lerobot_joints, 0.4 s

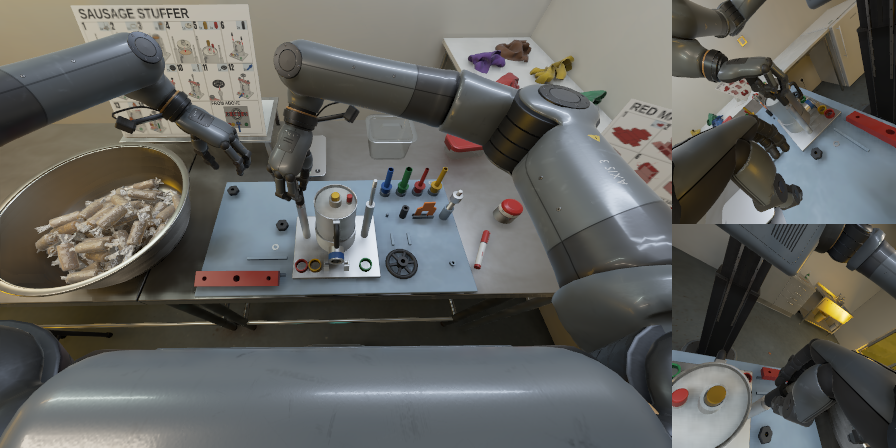R joints 82 29 -69 85 123 -86 -80, 462 80 238, -2 1 -100, -87 49 2, 13, tips 16 31 123, 25 60 125, 6 61 124, -14 42 56. L joints 69 77 -69 93 131 -73 -76, 545 259 233, -1 0 -100, 16 99 0, 50, tips 17 -13 124, 27 -80 125, 6 -80 124, -13 -40 66. Torso joints 777. Base. Head 0 58. Camera 119 0 656, 52 0 -85, -1 -100 0
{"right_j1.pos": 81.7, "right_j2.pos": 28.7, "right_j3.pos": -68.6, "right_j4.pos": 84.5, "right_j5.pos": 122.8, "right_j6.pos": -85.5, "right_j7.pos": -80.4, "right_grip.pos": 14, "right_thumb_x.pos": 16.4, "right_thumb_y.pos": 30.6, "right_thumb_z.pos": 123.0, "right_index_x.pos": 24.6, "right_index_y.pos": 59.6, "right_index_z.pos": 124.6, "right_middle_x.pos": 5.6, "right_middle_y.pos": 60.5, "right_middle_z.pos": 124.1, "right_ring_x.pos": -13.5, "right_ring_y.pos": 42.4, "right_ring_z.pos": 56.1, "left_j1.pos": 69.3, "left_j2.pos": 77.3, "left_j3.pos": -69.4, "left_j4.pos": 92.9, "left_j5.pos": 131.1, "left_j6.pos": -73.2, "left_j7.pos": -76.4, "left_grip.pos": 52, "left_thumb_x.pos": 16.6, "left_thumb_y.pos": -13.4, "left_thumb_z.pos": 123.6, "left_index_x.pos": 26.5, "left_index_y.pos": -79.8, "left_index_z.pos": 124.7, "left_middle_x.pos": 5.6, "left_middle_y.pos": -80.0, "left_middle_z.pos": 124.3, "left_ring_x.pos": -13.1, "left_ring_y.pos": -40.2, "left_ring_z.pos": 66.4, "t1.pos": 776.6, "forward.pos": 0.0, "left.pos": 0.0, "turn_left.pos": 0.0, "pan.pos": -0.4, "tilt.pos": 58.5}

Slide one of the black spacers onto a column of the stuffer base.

{"right_j1.pos": 80.6, "right_j2.pos": 28.2, "right_j3.pos": -69.2, "right_j4.pos": 84.5, "right_j5.pos": 121.6, "right_j6.pos": -84.7, "right_j7.pos": -81.0, "right_grip.pos": 19, "right_thumb_x.pos": 16.3, "right_thumb_y.pos": 27.7, "right_thumb_z.pos": 123.1, "right_index_x.pos": 24.7, "right_index_y.pos": 62.7, "right_index_z.pos": 124.6, "right_middle_x.pos": 5.6, "right_middle_y.pos": 63.5, "right_middle_z.pos": 124.3, "right_ring_x.pos": -13.4, "right_ring_y.pos": 42.4, "right_ring_z.pos": 56.1, "left_j1.pos": 69.3, "left_j2.pos": 77.4, "left_j3.pos": -69.4, "left_j4.pos": 93.0, "left_j5.pos": 131.1, "left_j6.pos": -73.2, "left_j7.pos": -76.4, "left_grip.pos": 52, "left_thumb_x.pos": 16.8, "left_thumb_y.pos": -13.2, "left_thumb_z.pos": 123.5, "left_index_x.pos": 26.5, "left_index_y.pos": -79.9, "left_index_z.pos": 124.7, "left_middle_x.pos": 5.6, "left_middle_y.pos": -80.5, "left_middle_z.pos": 124.2, "left_ring_x.pos": -13.1, "left_ring_y.pos": -39.8, "left_ring_z.pos": 66.4, "t1.pos": 776.5, "forward.pos": 0.0, "left.pos": 0.0, "turn_left.pos": 0.0, "pan.pos": -0.5, "tilt.pos": 58.4}
